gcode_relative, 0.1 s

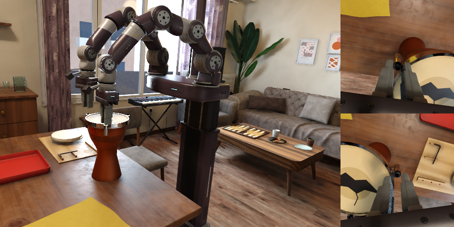R 516 -97 320, 0 0 -100, 42 -91 0, 18. L 514 82 293, 0 -1 -100, 0 -100 1, 18. Base. Camera 945 935 575, -65 -72 -24, -75 65 8

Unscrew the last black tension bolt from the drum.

T1 G91 G1 X0.1 Y0.1 Z-2.4
